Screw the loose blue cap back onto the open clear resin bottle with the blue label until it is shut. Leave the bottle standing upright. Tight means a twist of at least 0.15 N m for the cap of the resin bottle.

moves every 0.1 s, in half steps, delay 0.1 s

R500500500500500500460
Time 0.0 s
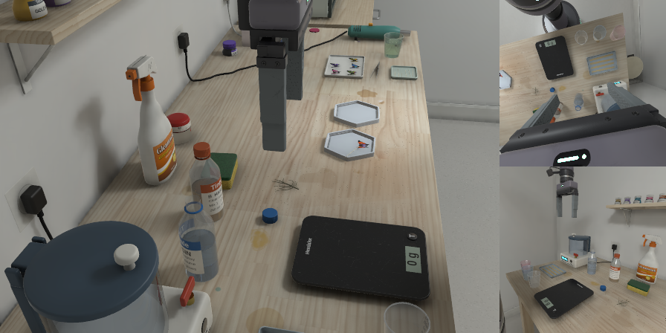C535 R506572376500600500477500403110e582479378

R500512512500490500460
R498530530500476500460
R495546550500468500500
R495558564500464500460
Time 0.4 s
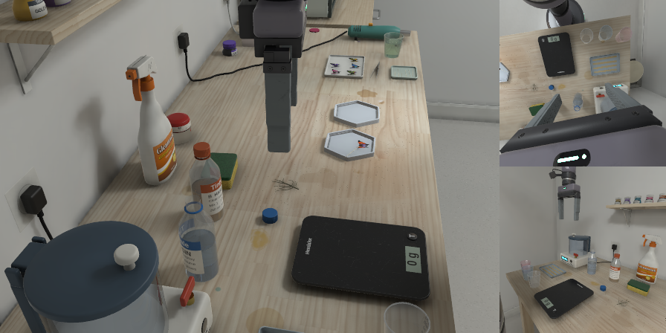C535 R506577382500600500492500400078e580480380

R495564568500464500474
R495566570502464500500
R495568570502464502500
R495568568502464502500
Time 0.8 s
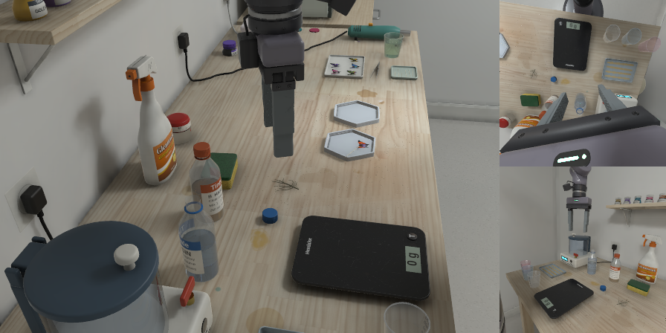C535 R505592397501600499519499402058e573485387

R495570568502464502500
R495572566502464500500
R495572564502464500500
R495574564502464502500
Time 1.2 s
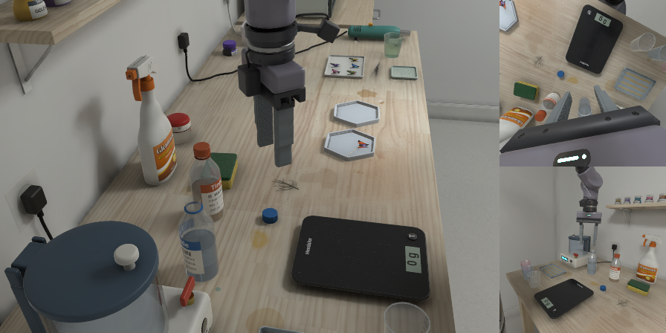C535 R504607411501600499545499411052e566493395

R496576560502464502500
R494578556502464502500
R495582552502464500500
R496584548502464500500
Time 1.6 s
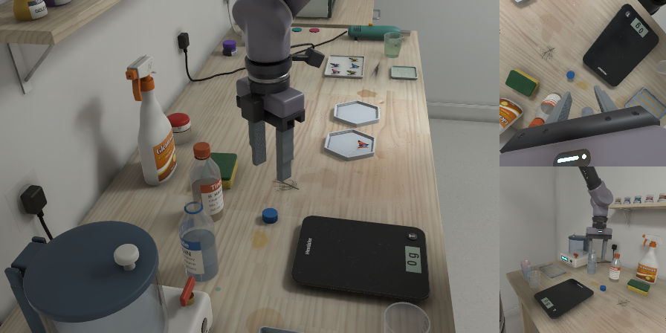C535 R503625423501600499568499426052e560505403

R496588542502464502500
R497590536502464502500
R498578528502468502500
R498562518502472502500
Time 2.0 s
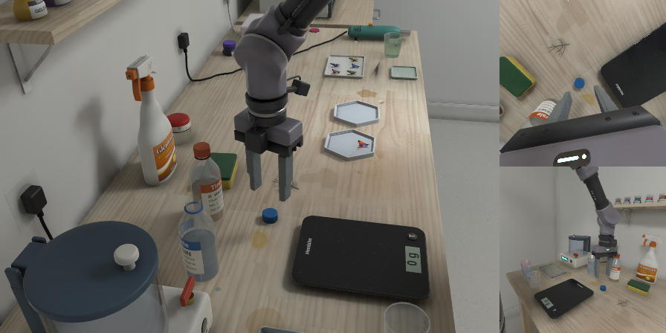C535 R502643431501600500585499447052e554519410

R499538508502480502500
hold
hold
R498500500
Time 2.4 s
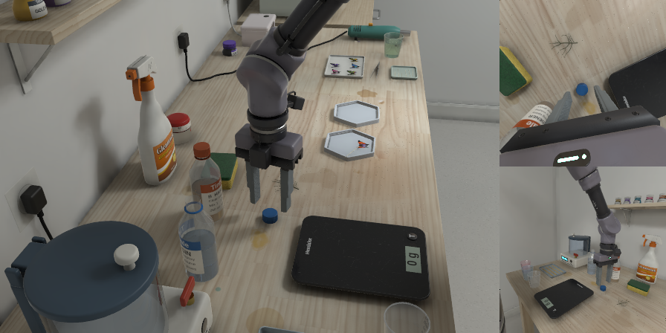C535 R502648432500600500589500454052e553522411

hold
R500506500500500500494
R500524500
R498540502500500500488
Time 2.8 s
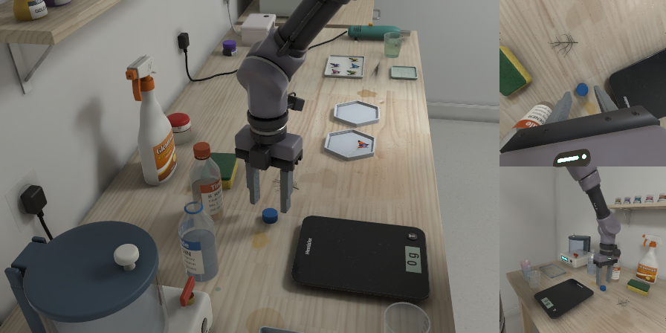C535 R502650432500600500589500454046e553524411

R498540500
R498526500
R500512500
hold
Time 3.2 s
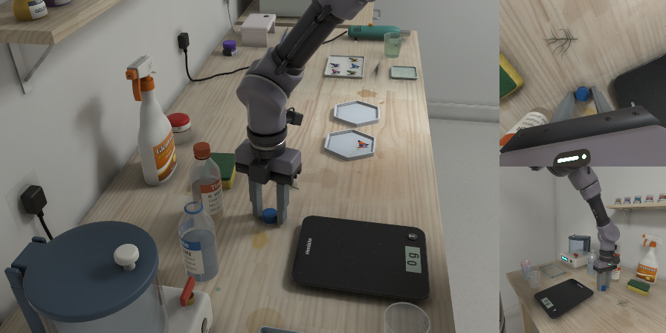C535 R502656432500600500589500454040e551529411

hold
R500500500500500500460
hold
hold
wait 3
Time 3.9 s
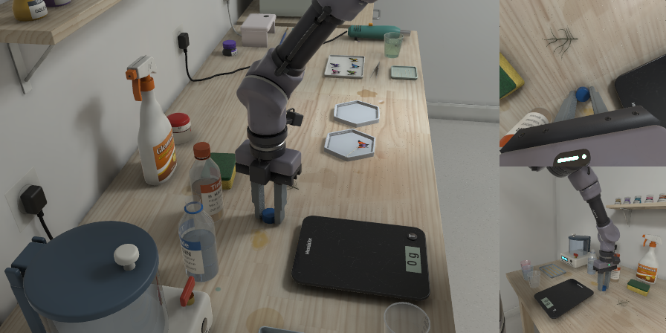C535 R502656432500600500589500454029e551529411

hold
hold
R500470498500490500500
R498436498500478500500
R495410493500474500500
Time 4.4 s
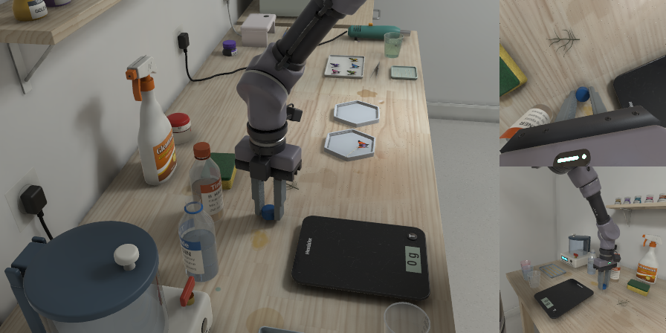C535 R502650432499600501592501461029e553524411

R490398486498474498500
R481396479498474498500
R472398470500474498500
R462408456500474498500
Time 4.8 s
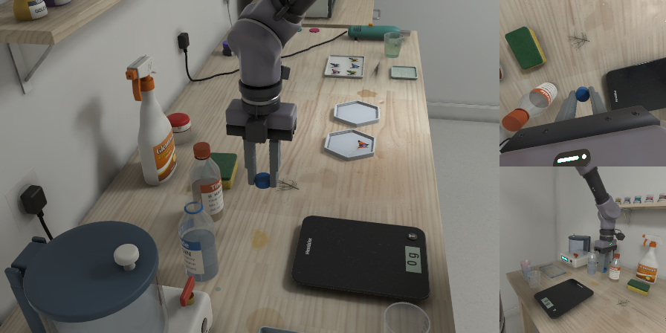C535 R498628428500600501598501480029e557510406

R451420445498476498500
R438440435498476500500
R431458426498474500500
R428478422500474500500
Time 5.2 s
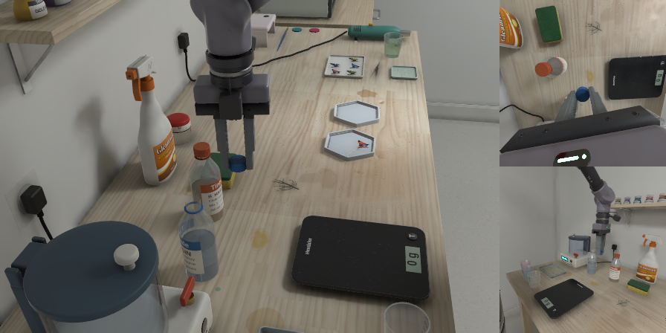C535 R485614414501600500600499499029e554510397

R428494422500474502500
R440504435498478502500
R456506454498482502500
R475506474500490502500
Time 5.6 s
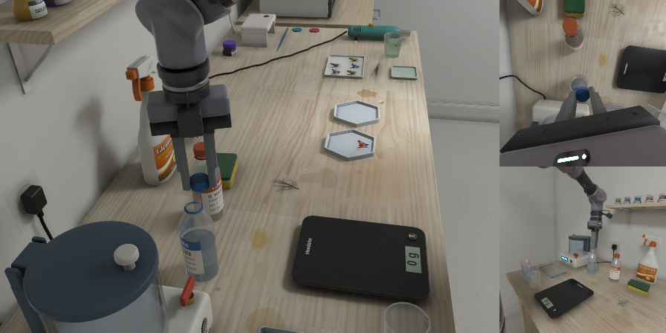C535 R473613400501600500599499516029e548522390

R493504491500496502500
hold
hold
hold
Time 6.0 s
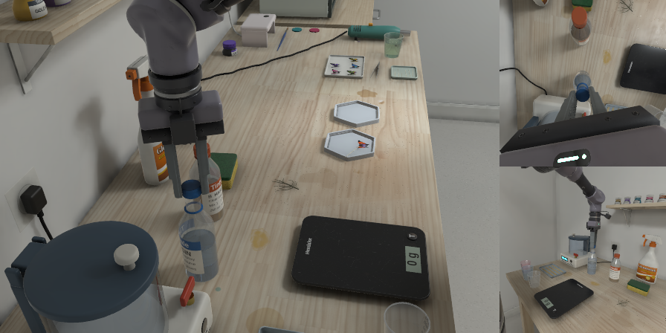C535 R472614399500600500598500517029e548522390

hold
R500508502
R498518502
R498524500
R500524500
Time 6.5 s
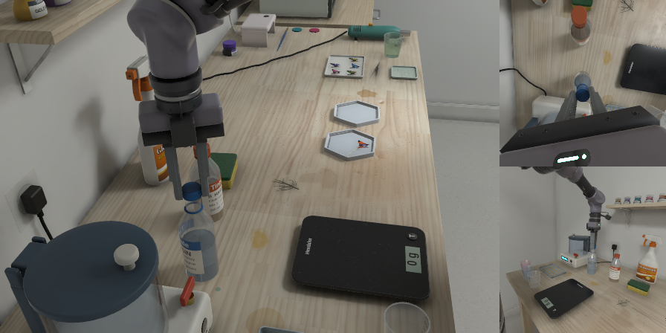C535 R472616399500600500599500517029e547524390

R500522500
R500518500
R500512500
hold
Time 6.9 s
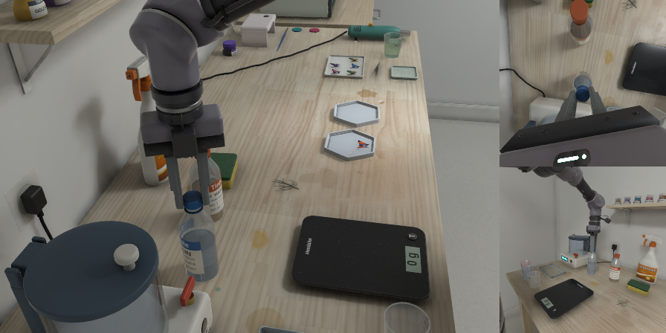C535 R472619399500600500598500517029e547526390

hold
R500514500500544500500
R500514500500586500500
R500516500498602500500
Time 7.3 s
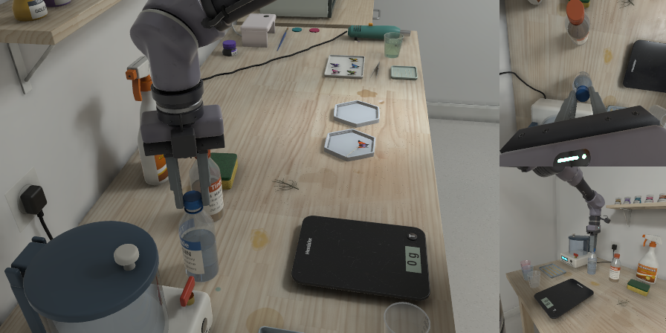C535 R472619399499600500600501495029e547525390

R500516500498604500500
R500516500500604500500
R498518500500604500500
R500518500498604500500
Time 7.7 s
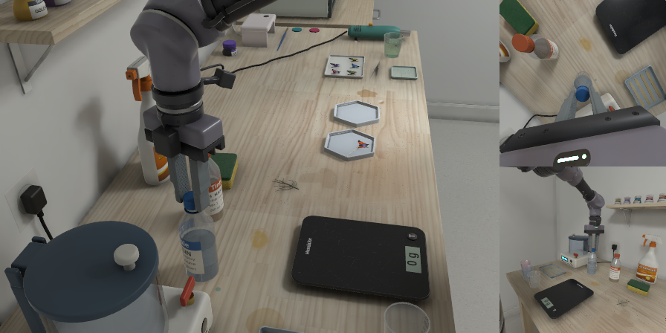C535 R472619399500600501568501427029e546526390

R500520500498604500500
R500520500500606500500
R500520500500606500500
R500522500498604500500
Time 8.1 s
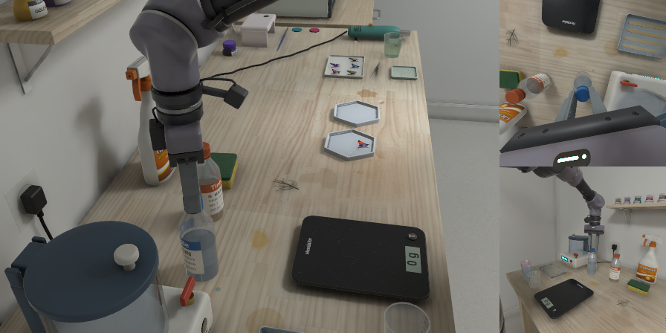C535 R472620399500600500497500400029e546526390

R498522500498604500500
R500522500500604500500
R500524500500604500500
R500524500500604500500
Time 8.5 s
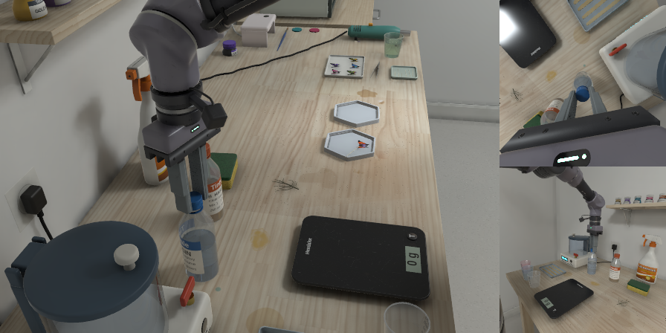C535 R472620399500600500428500431029e546526390

R500524500500604500500
R500526500500604500500
R500526500500606500500
R500528500500606500500
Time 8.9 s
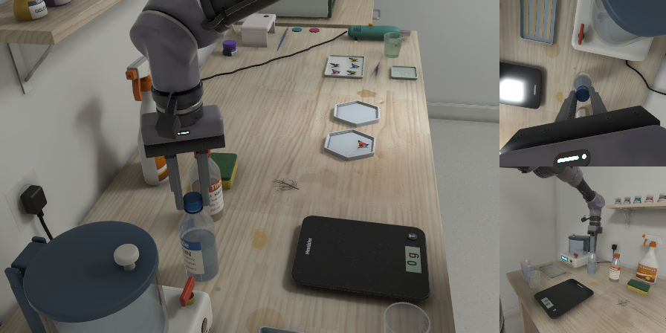C535 R472620399500600500400500501029e546527390

R500528500500604500500
R500528500500604500500
R500530500500604500500
R500530500500604500500
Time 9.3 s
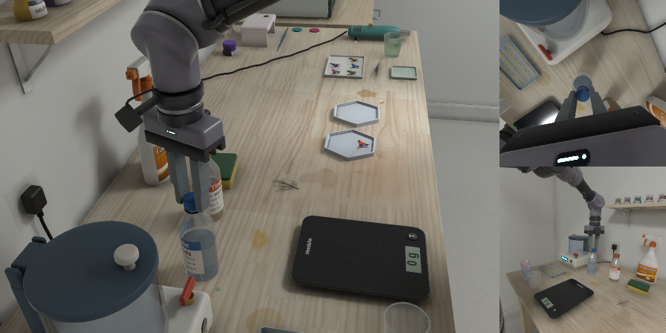C535 R472620399500600500430500571029e546526390

R500530500500604500500
R498530500500604498500
R498530500500598498500
R498528500500564500500
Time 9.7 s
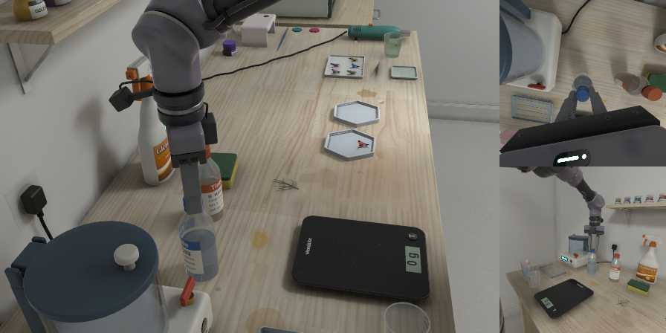C535 R472620399500600500498500600029e546527390

hold
hold
R502528500500502498500
hold
R502526500500502498516
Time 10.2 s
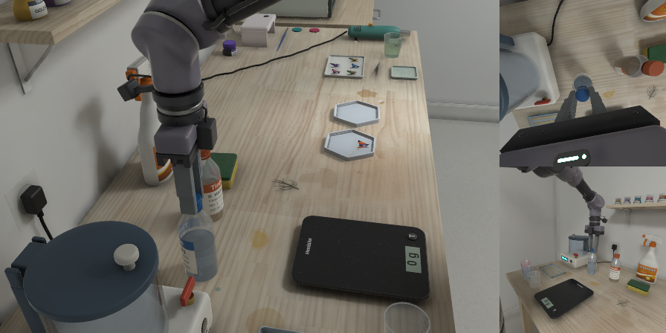C535 R472620399499600500517500599029e546526390

R502516500
R502504500500502498524
R498498500
R500486500500500500500
R500462500
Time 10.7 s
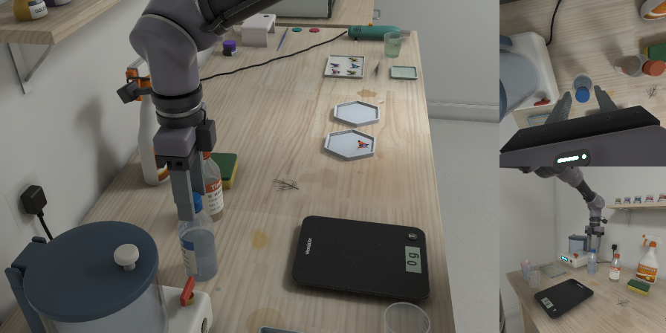C535 R472620399500600500518500598053e546526390

R500432500
R502414500
R502418500
R500452500
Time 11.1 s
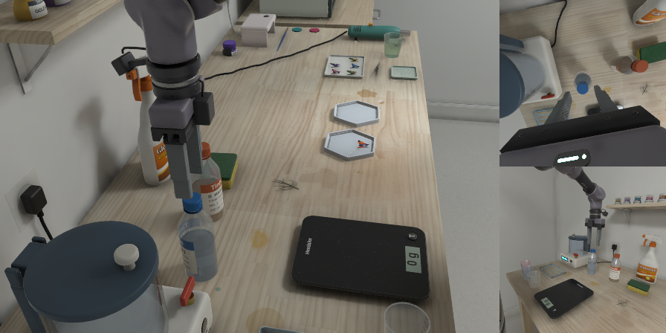C535 R472605399499600500517500598053e549518389

hold
R500500500
hold
R500500500
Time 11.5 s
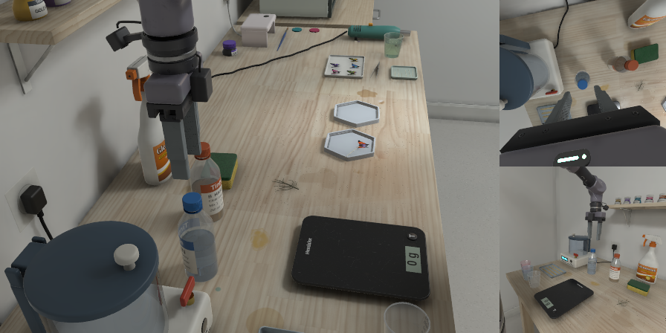C535 R472601399500600500517500598053e549518389

hold
hold
hold
hold
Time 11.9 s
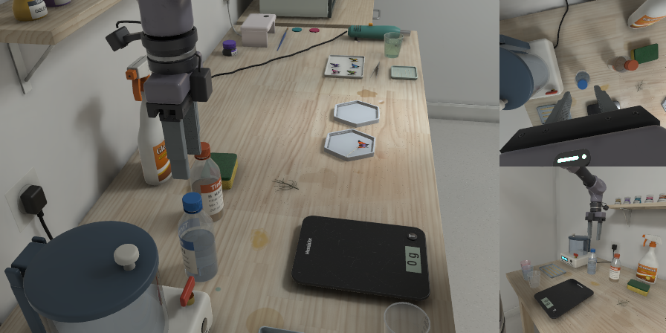C535 R472601399500600500517500598053e549518389

hold
hold
hold
hold
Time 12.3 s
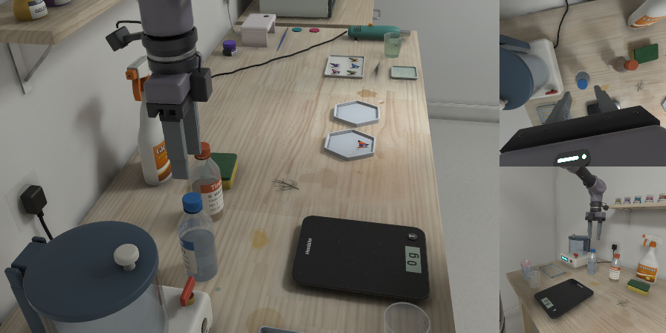C535 R472601399500600500517500598053e549518389

done
